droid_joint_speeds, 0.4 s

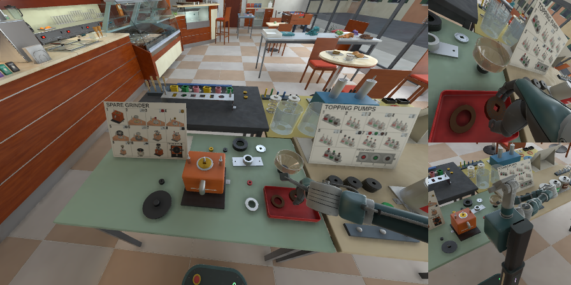R joints 92 78 -125 131 28 -70 106, 412 -310 66, -1 1 -100, 84 -55 -1, 48, tips 15 14 124, 24 77 125, 6 76 125, -10 43 56, -22 41 51. Torso joints 694. Base. Head 6 46. Camera 132 2 636, 69 7 -72, 10 -99 0

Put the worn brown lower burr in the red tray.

[-0.24, 0.09, 0.19, -0.04, -0.07, 0.04, -0.04, 0.65, 0.000, 0.000, 0.000, 0.000, 0.000, 0.000, 0.000, 0.000, 0.000, 0.000, 0.000, 0.000, 0.000, 0.000, 0.000, 0.000, 0.000, 0.000, 0.000, 0.00, 0.00]
